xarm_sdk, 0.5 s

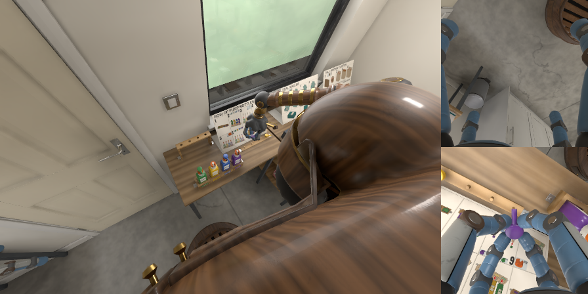R 470 -563 985, 0 -1 -100, 37 93 -1, 22, tips 0 -20 179, 20 0 179, 0 22 178, -22 1 178. L 366 514 1194, 0 0 -100, 0 -100 0, 195, tips 0 110 179, 110 0 179, 0 -110 179, -110 0 179. Base. Head -35 55. Camera 92 -42 1733, 47 -33 -82, -57 -82 0
right.set_servo_cartesian([469.7, -563.0, 984.7, -179.5, 0.4, 158.5])
right.set_gripper_position(97)
right.move_thumb(0.0, -19.5, 178.8)
right.move_index(19.5, 0.0, 179.3)
right.move_middle(0.0, 22.3, 178.2)
right.move_ring(-22.4, 0.6, 177.7)
left.set_servo_cartesian([365.8, 514.0, 1194.1, 180.0, 0.1, 0.0])
left.set_gripper_position(850)
left.move_thumb(0.0, 109.8, 178.8)
left.move_index(109.8, 0.0, 178.8)
left.move_middle(0.0, -109.8, 178.8)
left.move_ring(-109.8, 0.0, 178.8)
base.move(0.0, 0.0, 0.0)
head.move(-34.8, 55.2)

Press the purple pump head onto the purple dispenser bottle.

right.set_servo_cartesian([446.5, -443.5, 1024.3, -179.9, 0.0, 133.9])
right.set_gripper_position(32)
right.move_thumb(0.0, -6.8, 172.0)
right.move_index(0.6, -1.0, 169.2)
right.move_middle(0.8, 5.5, 169.4)
right.move_ring(-6.8, 0.4, 169.1)
left.set_servo_cartesian([365.8, 514.0, 1193.9, 179.9, 0.0, 0.0])
